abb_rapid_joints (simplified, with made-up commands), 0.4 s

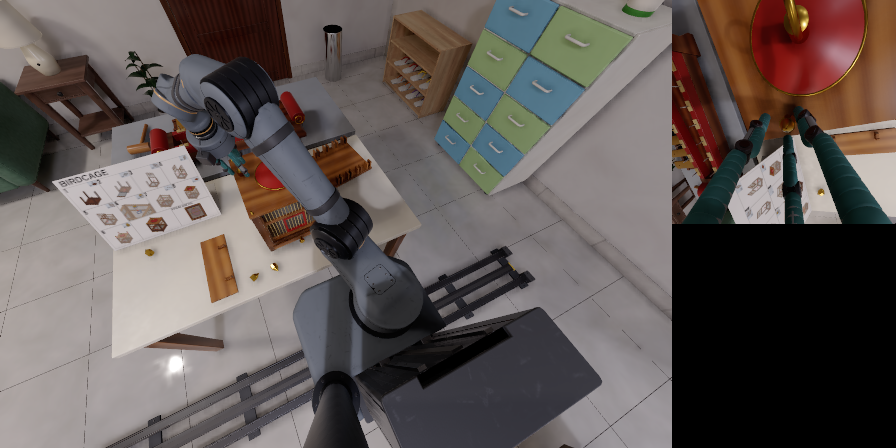R joints -13 -19 34 84 -34 67 -96, 626 211 290, 21 -14 -97, -87 -47 -13, 44. Torso joints 777. Base. Camera 1 142 874, 45 -20 -87, -41 -91 0
MoveAbsJ [-12.7,-19.1,33.7,84.0,-34.0,66.7,-95.9], v10, fine, tool0;
g_MoveTo 43.9;
Set_torso [776.8];
Set_base [0.0,0.0,0.0];

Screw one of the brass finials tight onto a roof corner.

MoveAbsJ [-10.1,-14.3,41.2,68.5,-23.9,82.9,-117.2], v200, fine, tool0;
g_MoveTo 17.9;
Set_base [0.0,0.2,0.0];
